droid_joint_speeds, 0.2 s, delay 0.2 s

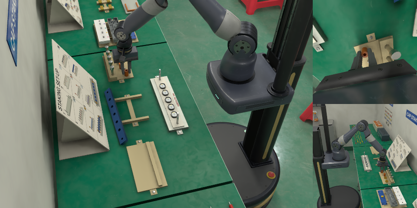R joints 26 55 80 0 44 -115, 509 -218 833, 1 -1 -100, 100 0 1, 19. Torso joints 526. Base. Camera 698 1082 1925, -18 -68 -71, -97 25 0

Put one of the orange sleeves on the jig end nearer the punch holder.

[-0.01, -0.44, 0.15, 0.00, 0.29, 0.01, 1.00, 0.000, 0.000, 0.000, 0.00]
